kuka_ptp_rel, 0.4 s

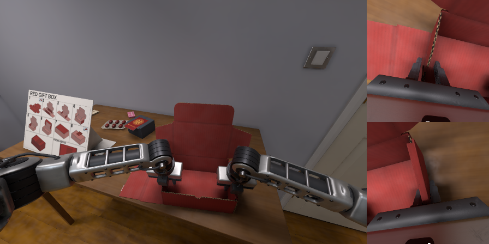R joints 47 45 -65 114 -135 90 71, 423 -184 19, 26 -5 -96, -17 -98 1, 11. L joints 68 23 -87 99 -126 80 66, 457 39 25, 28 -5 -96, -18 -98 0, 32. Torso joints 379. Base. Head -2 32. Camera 126 -3 494, 85 -3 -53, -4 -100 0

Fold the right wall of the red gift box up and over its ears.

R: PTP_REL {A1 0.75, A2 0.25, A3 0.92, A4 1.03, A5 1.76, A6 1.34, A7 0.01}
R: GRIP(10.2)
L: PTP_REL {A1 0.03, A2 0.22, A3 0.02, A4 0.34, A5 -0.12, A6 0.02, A7 0.11}
L: GRIP(34.6)
SET_torso({t1 1.0})
